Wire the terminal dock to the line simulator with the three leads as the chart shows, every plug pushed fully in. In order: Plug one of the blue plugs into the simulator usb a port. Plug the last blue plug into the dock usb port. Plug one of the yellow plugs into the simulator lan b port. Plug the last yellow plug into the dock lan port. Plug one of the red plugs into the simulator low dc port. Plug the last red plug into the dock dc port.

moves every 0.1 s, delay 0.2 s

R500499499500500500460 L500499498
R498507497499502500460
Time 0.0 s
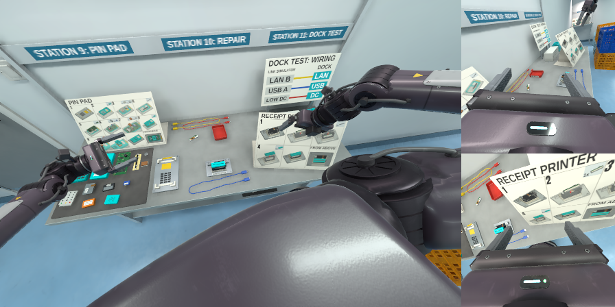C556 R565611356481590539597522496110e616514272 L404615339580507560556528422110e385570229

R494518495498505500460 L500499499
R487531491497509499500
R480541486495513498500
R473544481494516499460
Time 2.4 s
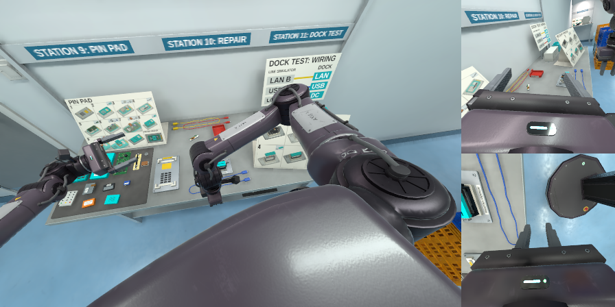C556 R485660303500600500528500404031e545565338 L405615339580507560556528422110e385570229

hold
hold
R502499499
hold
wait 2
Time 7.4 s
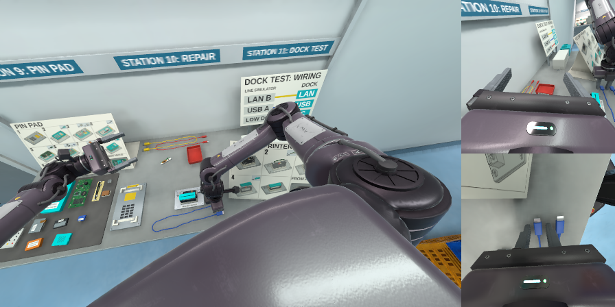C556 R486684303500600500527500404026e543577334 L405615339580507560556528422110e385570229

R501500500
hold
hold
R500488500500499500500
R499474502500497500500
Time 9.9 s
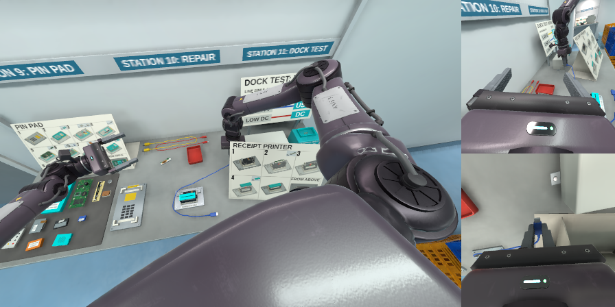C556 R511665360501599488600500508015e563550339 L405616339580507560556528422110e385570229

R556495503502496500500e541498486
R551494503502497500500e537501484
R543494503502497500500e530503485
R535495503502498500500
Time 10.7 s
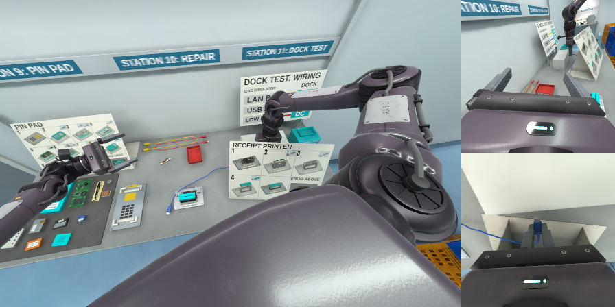C556 R546661364501600493599500517015e591548327 L405615339580507560556528422110e385570229

hold
hold
hold
hold
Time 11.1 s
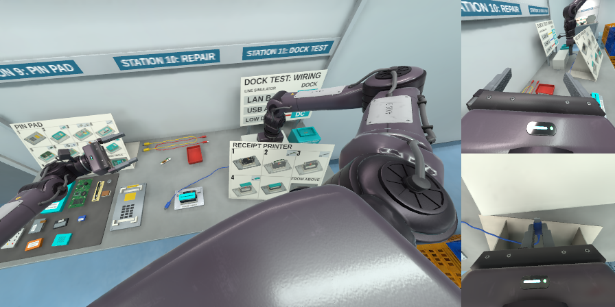C556 R547661364502600494599499517015e591548327 L405615339580507560556528422110e385570229

hold
R499498498
hold
hold
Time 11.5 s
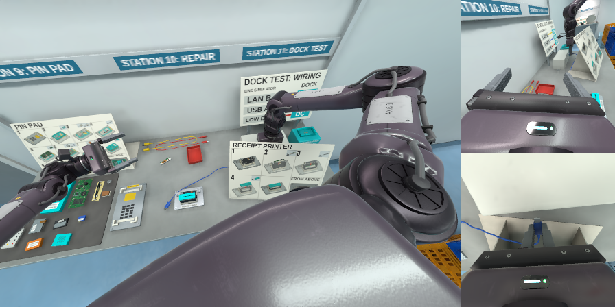C556 R547660364502600494599499517015e591548327 L405615339580507560556528422110e385570229

hold
R500510500500499501500
R500521500500498501500
R500526501501498501500
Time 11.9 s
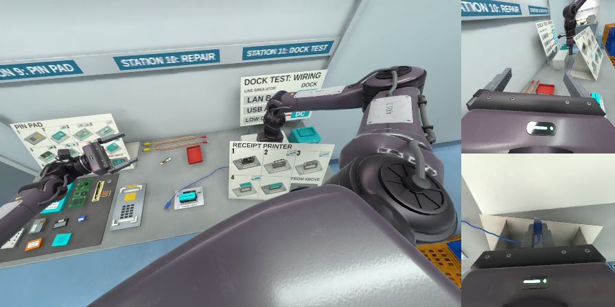C556 R547662364501600494598500518015e591549327 L405615339580507560556528422110e385570229

R500525502501498501500
R500519501501499500500
R499512502502499500500
R499506502
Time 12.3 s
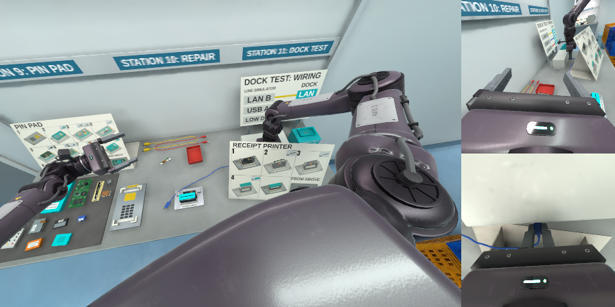C556 R547673365501600494598500520015e586553329 L405615339580507560556528422110e385570228

R500501502502500500500
R499499503
R499499504502500501500
R499499506502500501500
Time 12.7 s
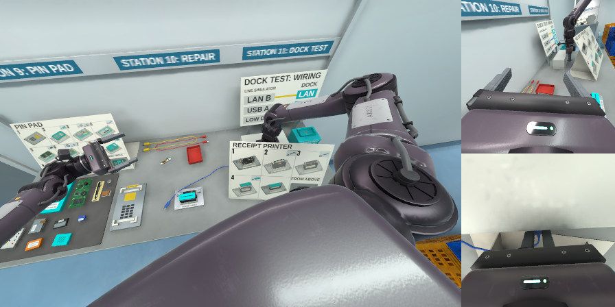C556 R547675367500600497598500521015e585554330 L405615339580507560556528422110e385570229

R499500509502500500500
R498500512502500500500
R497500514
R497500514
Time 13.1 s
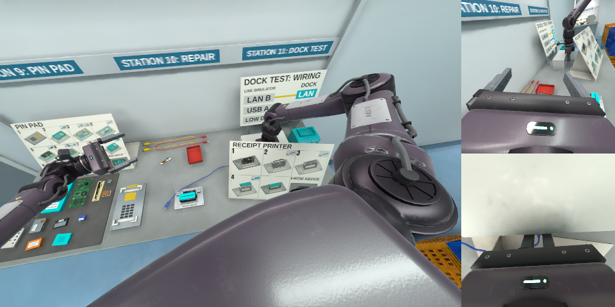C556 R546675369500600498598500521015e584554331 L405615339580507560556529422110e385570230

hold
R499500504
R500500498
R500500497
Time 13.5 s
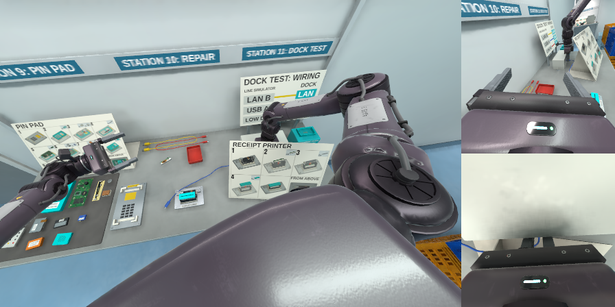C556 R546675370500600498598500521015e584554332 L404615340580507560556529422110e385571230

hold
hold
hold
R500499498500500500512
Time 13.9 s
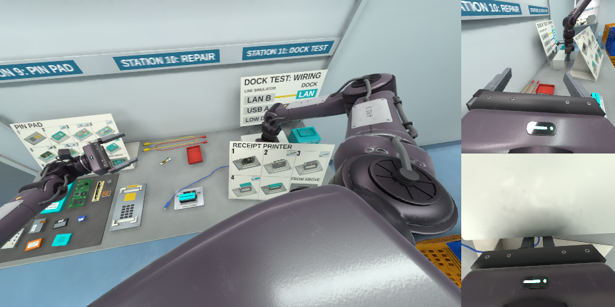C556 R546675369500600500598500520015e585554330 L405615339580507560556528422110e385570229

hold
hold
hold
R500499498
hold
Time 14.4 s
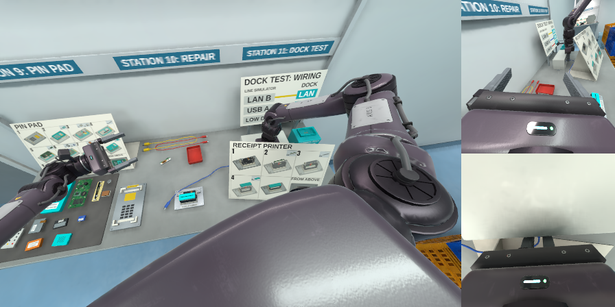C556 R546675369500600500598500520027e586554330 L405615339580507560556528422110e385570228

hold
hold
R499488496500498500500e501492500
R498474493500497500500
R492459495500494500500
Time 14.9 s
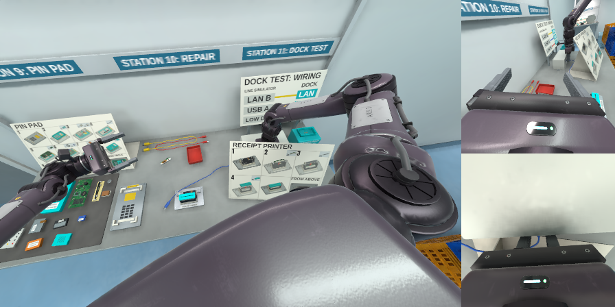C556 R546674368500600500598500521027e586553329 L405615339580507560556528422110e385570228

R485450498500491500504
R477446501500488500500
R471447504500486500500
R465452505501484500500
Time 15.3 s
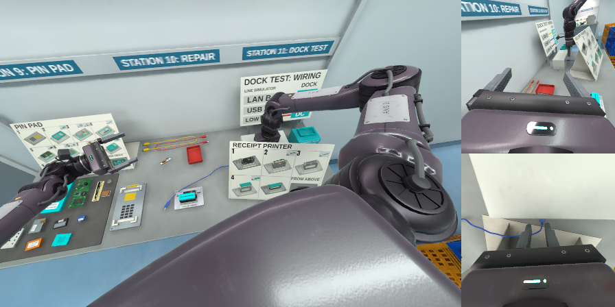C556 R540653368499600500594500534027e590546327 L405615339580507560556529422110e385570229

R460458505501481500500e476484514
R457465502501479500500e469483516
R454472499502477501500e467484515
R454480494502475501500e469489513
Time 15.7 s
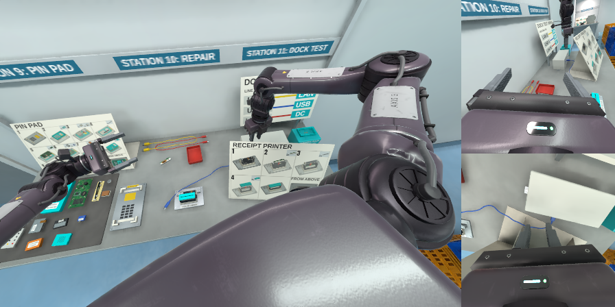C556 R525636370499600501583500555031e583539331 L405615339580507560556528422110e385570229

R455487491502474501500e468493512
R457494486501474502500e470495510
R458499482501474502500
R461503479501473502500
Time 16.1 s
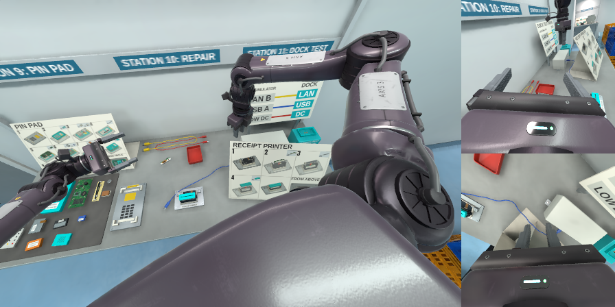C556 R505629367497600503556499583031e571535336 L405615339580507560556528422110e385570228

R463507475501473502500
R466510471500474503500
R469511469500474503500
R472513466500474502500
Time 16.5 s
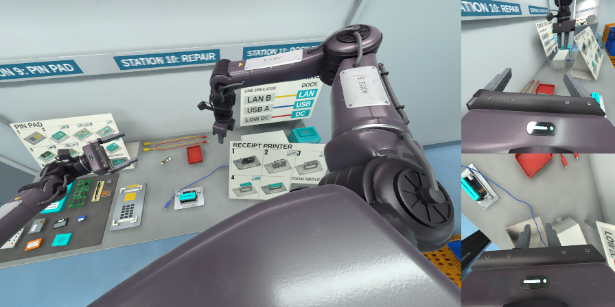C556 R488631357493600502518499598031e560535339 L405615339580507560556528422110e385570228

R474515463500474502500e473503503
R477517460499474502500e474505502
R481518458499474502500e475507501
R484519456499475501500
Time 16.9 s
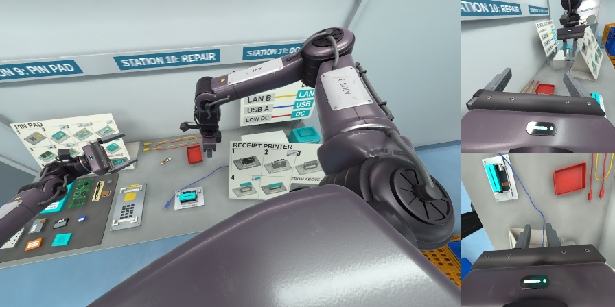C556 R476638342490599498478500598031e549537340 L405615339580507560556528422110e385570229

R486518454499476501500
R489519452499477502500
R491520451499477502500
R494520449499477501500
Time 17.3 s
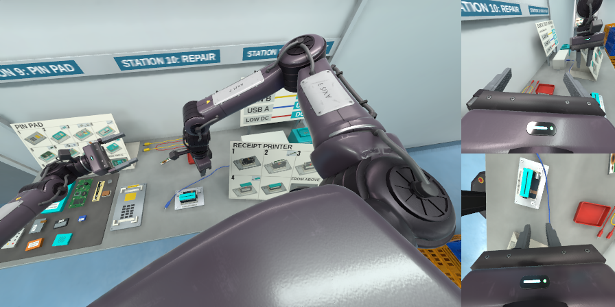C556 R469646322490599493443500582031e538541339 L405615339580507560556528422110e386570229

R496519449499478501500
R498518451499480501500
R500517456499483501500
R501513466499487500500
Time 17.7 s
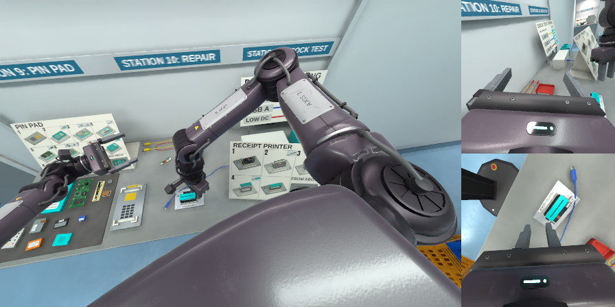C556 R466656297492599488416500555031e526547337 L405615339580507560556528422110e386570229

R502509476499491500500
R502504487500495501500
hold
R501499500500500500500
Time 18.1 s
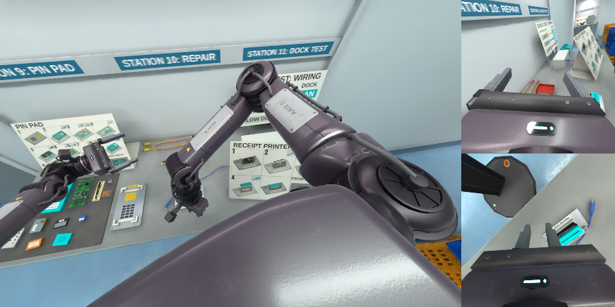C556 R466661287494599486409501542031e519551334 L405615339580507560556528422110e386570229

hold
hold
hold
hold
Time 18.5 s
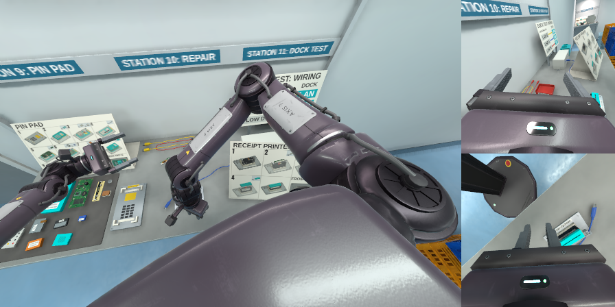C556 R466661286494599486409501542031e519551334 L405615339580507560556528422110e386570229

R502500501
hold
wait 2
B502501500
B509506500
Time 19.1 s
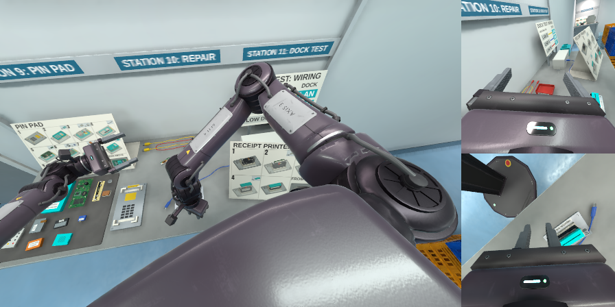C556 R466661287494599486409501542031e519551334 L405615339580507560556528422110e386570229

B518512500
B527517500
B534521500
B539525500
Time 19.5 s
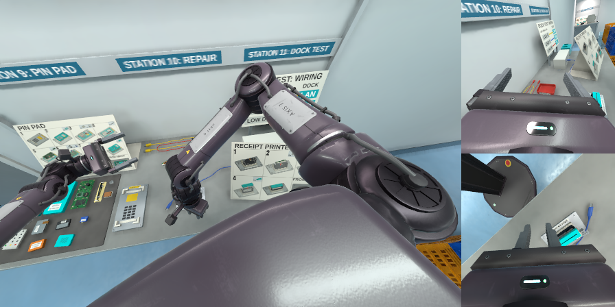C556 R465661287493599486409500542031e515551336 L404615340580507560556529422110e382571232

B541526499
B540525499
B536523500
R504499499 B531520500
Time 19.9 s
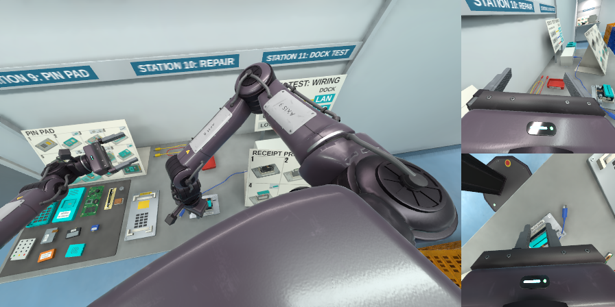C556 R466661287494599486409501542031e518551335 L405616339580507560556528422110e384570230

B524516500
B515510500
B506504500
hold
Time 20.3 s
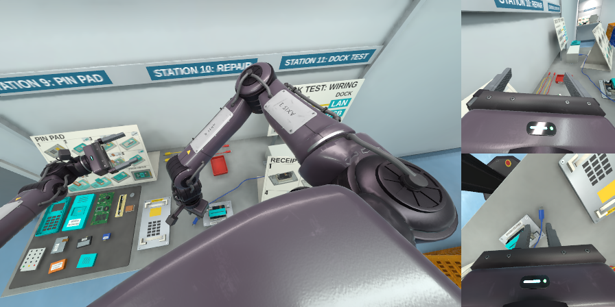C556 R467661286494599486409501542031e520551334 L406616339580507560556528422110e386570228

hold
hold
hold
hold
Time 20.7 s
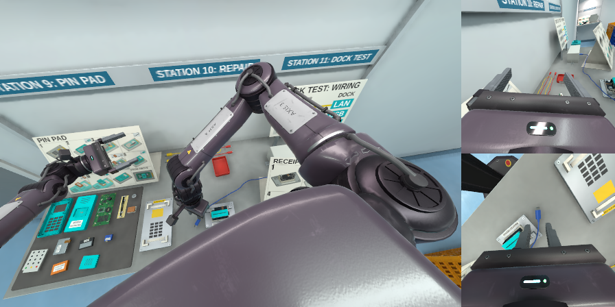C556 R466661287494599486409500542031e519551335 L405615339580507560556529422110e385570229

hold
hold
hold
hold
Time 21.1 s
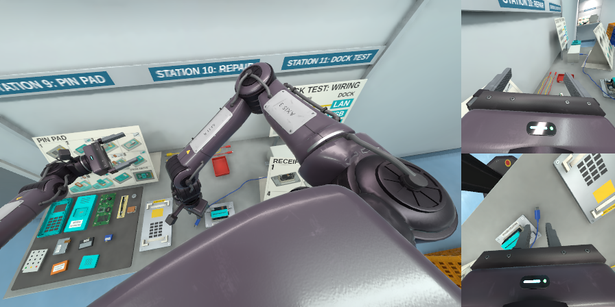C556 R466661287494599486409501542031e520551334 L405616339580507560556528422110e386570229

R500508499498501496497
R499518498496501491496
R499524497494501488500
R499526496493501487500
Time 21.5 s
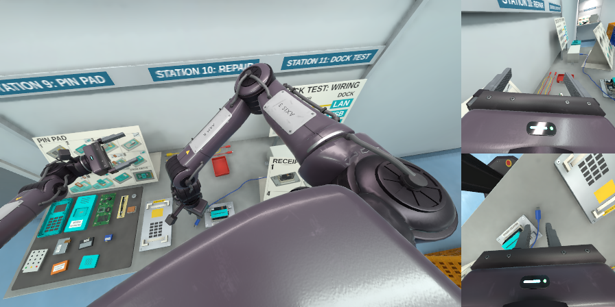C556 R466664287498599484410505542031e516554332 L405615339580507560556529422110e385570229

R500525496494501488500
R501522496495501491500
R502519496496501493500
R502517496498501495500
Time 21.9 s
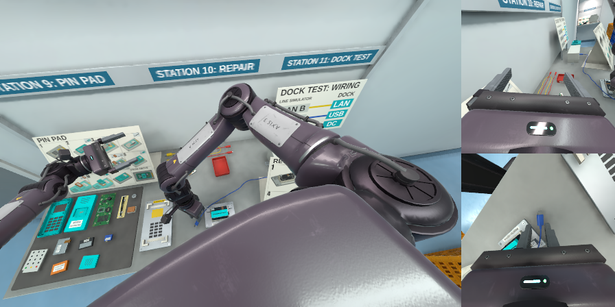C556 R465675285516595474413526542027e507563325 L405616339580507560556528422110e386570229

R502513497499501497500
R503509498
R502505498500500500500
hold
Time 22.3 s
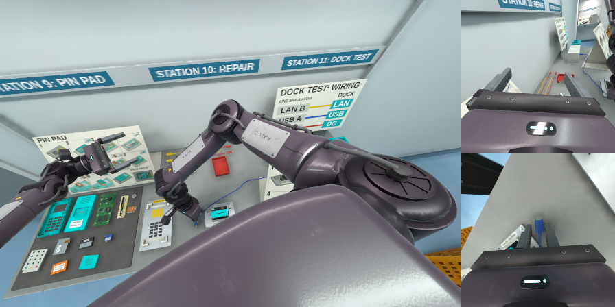C556 R466682284523593471416534542027e504567321 L405615339580507560556528422110e386570229

R502502499500500500497
hold
hold
hold
hold
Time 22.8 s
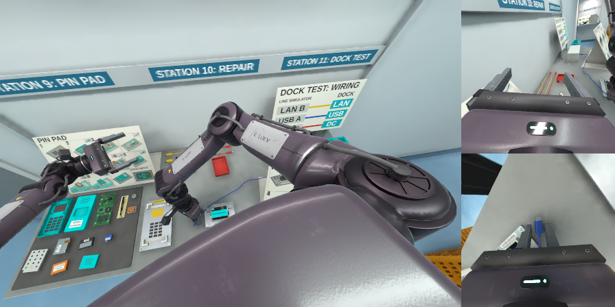C556 R465682284523593471416534543026e503568321 L405616339580507560556528422110e386570229

R503502498499500500497
hold
R503501498500500500497
hold
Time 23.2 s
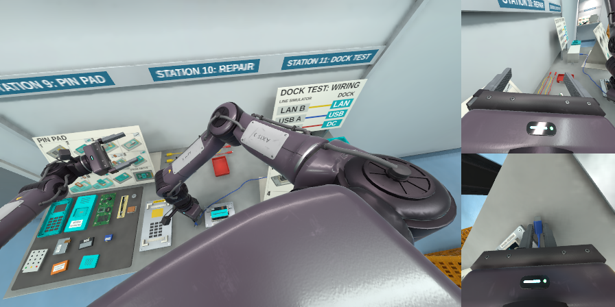C556 R465682284523593471416534543020e503568321 L405616339580507560556528422110e386570229

R502501499500500500497
hold
hold
R503502498501500502500
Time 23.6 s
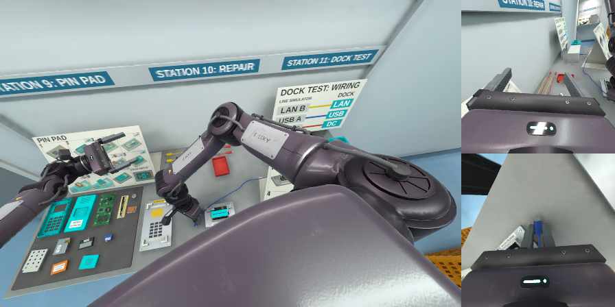C556 R465683284522593471416533543016e503568321 L405615339580507560556528422110e386570229

R504504498503500507500
R504506498505500511500
R503506498507500513500
R503506499507500514500e522509511
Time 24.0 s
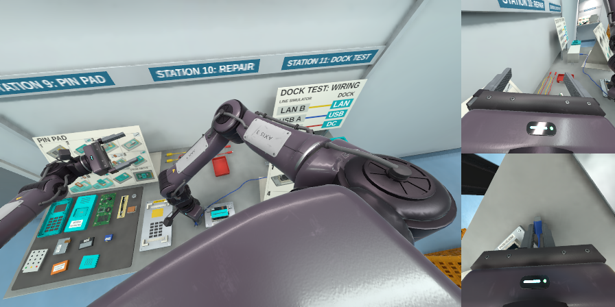C556 R466683284513596476413523544016e508567324 L405615339580507560556528422110e386570229

R502506499507500514497e524511510
R502505499505500511500e517508506
hold
R502504499500500500496
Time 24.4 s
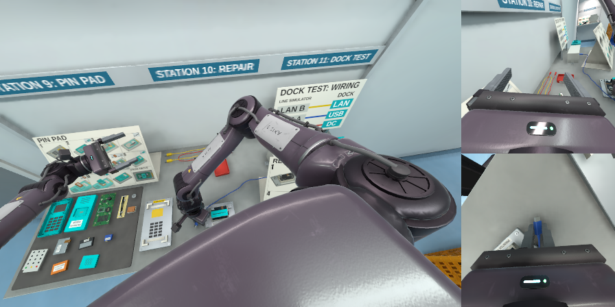C556 R465684284493599486411500545015e516569329 L405616339580507560556528422110e385570229

R502504499500500499508
hold
hold
hold
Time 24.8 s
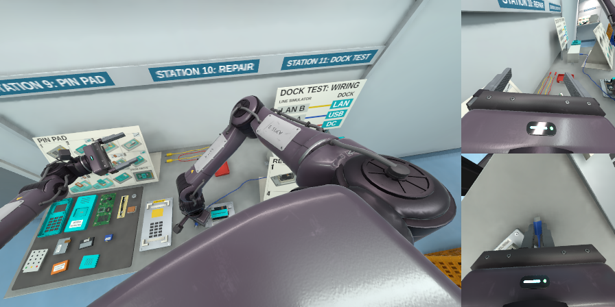C556 R465684284493599486411500545014e517569329 L405616339580507560556528422110e386571229

hold
hold
hold
R502502499500500500490
R502500499
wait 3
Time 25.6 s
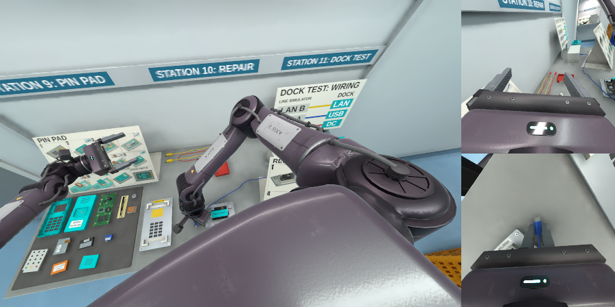C556 R466684283493599486411500545015e517569329 L405616339580507560556528422110e386570229

hold
R499488500500502500500
R496476503500506500500
R494469511502514499500
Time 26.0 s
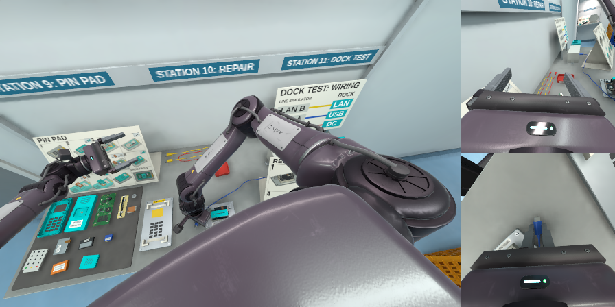C556 R465682283493599486411500546014e517568330 L405616339580507560556528422110e386570229

R496468516503521498500
R499474520503525498500
R503484523503527497500
R507491524503528496500
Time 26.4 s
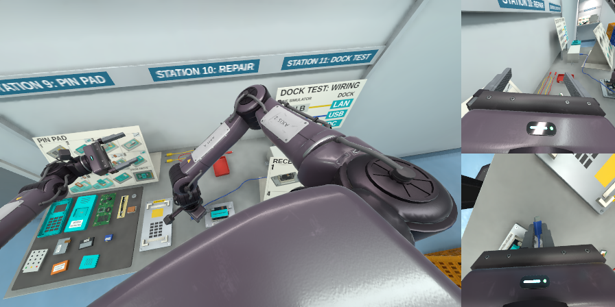C556 R463670290492599492428500570014e521562333 L405616339580507560556528422110e386570229

R509494524503528496500
R510496524502528496500
R512497523501528495500
R514498522501528495500
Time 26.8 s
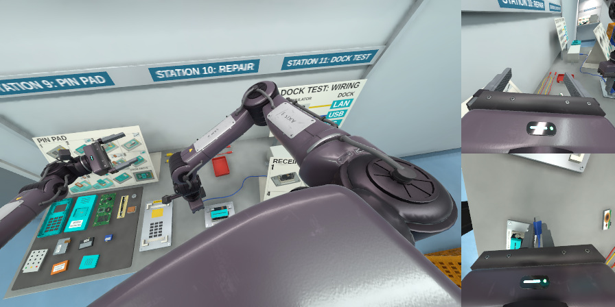C556 R466667301496600498464500593014e525562335 L405616339580507560556528422110e386570229

R516499522501527495500
R518499522500528495500
R519499521499528496500
R521500521499527496500
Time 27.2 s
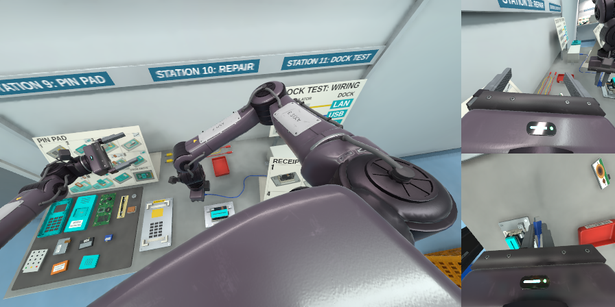C556 R473666311504600499507501600014e531563336 L405616339580507560556528422110e386570229

R523499521498527496500
R525499520498528497500
R526499520498528497500
R529500519497527497500
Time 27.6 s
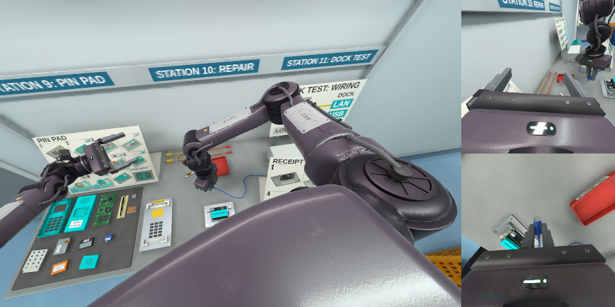C556 R482666320508600494548502588014e541564338 L405616339580507560556528422110e386570229

R532499519497527498500
R536499518498526499500e536496499
R540499517498525499500e539494497
R545499515498524499500e543495493
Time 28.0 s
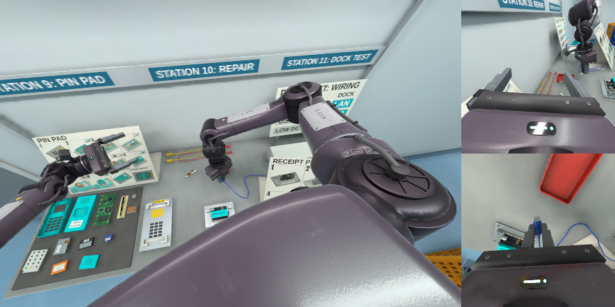C556 R495666329507599487579503561014e556563338 L405616339580507560556528422110e386570229

R549499514499523499500e546495489
R552499512500519499500e546492486
R556499510501516499500e544491483
R558499509502512498500e541488481
